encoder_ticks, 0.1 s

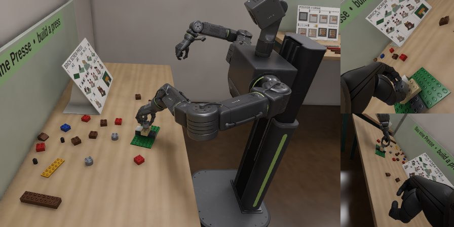R joints 95 119 -84 122 113 -69 -34, 310 -441 202, 0 -1 -100, 82 58 -1, 7, tips 15 26 91, 15 54 92, 5 37 63, -9 34 55, -18 33 50. L joints 88 31 -103 110 47 -64 75, 515 25 79, 0 0 -100, -95 31 -1, 25, tips 12 -21 104, 20 -58 105, 4 -58 105, -8 -35 48, -18 -35 43. Torso joints 615. Base. Camera 520 915 737, -10 -82 -56, -99 7 8
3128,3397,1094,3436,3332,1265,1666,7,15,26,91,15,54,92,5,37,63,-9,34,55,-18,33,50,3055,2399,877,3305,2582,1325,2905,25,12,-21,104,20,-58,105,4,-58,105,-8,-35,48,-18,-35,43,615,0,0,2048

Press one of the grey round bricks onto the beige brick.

3128,3397,1094,3436,3332,1265,1666,7,14,25,91,14,53,92,5,37,63,-9,34,55,-18,33,51,3055,2401,877,3305,2582,1326,2904,10,15,-43,97,18,-47,102,4,-47,101,-8,-36,48,-18,-34,43,615,0,0,2048
